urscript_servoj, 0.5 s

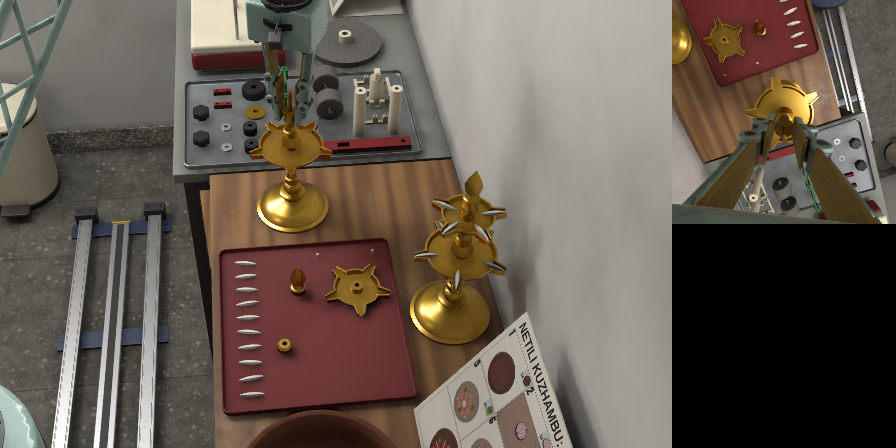R joints 40 40 93 0 47 167, 665 -528 267, 0 0 -100, 45 89 0, 28. Torso joints 220. Camera -563 -461 1283, 67 -9 -74, -11 -99 2
servoj([0.6938, 0.7002, 1.6283, -0.0005, 0.8127, 2.9171])
rq_move(214)
set_torso([0.220])

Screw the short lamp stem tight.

servoj([0.6938, 0.6992, 1.6277, -0.0005, 0.8142, 2.9170])
rq_move(193)
